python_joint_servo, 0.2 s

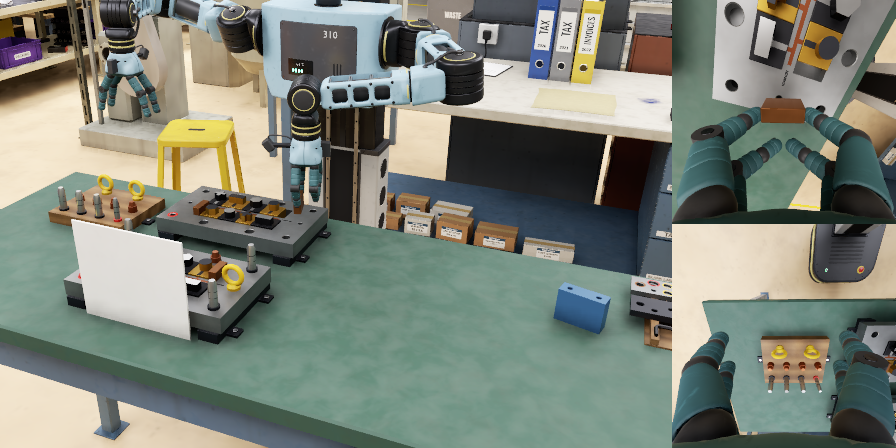R joints 63 112 -56 129 -77 91 110, 303 -421 217, 0 0 -100, 0 100 0, 112, tips 19 -66 131, 19 66 131, -19 66 131, -19 -66 131. L joints 90 38 -97 110 -90 84 -91, 413 101 117, -5 0 -100, -96 -28 5, 38, tips 19 26 131, 19 -29 131, -19 -10 127, -19 10 127. Torso joints 739. Base. Camera 1655 651 717, -84 -33 -44, -37 93 1
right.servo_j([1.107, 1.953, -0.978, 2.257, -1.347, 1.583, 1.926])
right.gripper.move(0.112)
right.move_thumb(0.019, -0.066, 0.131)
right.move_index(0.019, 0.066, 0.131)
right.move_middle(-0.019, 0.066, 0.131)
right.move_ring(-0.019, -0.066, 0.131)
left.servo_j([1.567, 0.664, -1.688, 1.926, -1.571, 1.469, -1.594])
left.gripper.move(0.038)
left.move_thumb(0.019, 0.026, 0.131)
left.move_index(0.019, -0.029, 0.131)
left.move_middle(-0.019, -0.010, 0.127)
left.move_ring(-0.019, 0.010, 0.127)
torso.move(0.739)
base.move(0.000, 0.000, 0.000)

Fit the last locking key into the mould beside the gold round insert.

right.servo_j([1.105, 1.955, -0.980, 2.258, -1.348, 1.579, 1.926])
left.servo_j([1.559, 0.553, -1.685, 1.929, -1.574, 1.471, -1.733])
left.gripper.move(0.023)
left.move_thumb(0.019, 0.014, 0.128)
left.move_index(0.016, -0.008, 0.125)
left.move_middle(-0.019, -0.009, 0.127)
left.move_ring(-0.019, 0.009, 0.127)
torso.move(0.740)
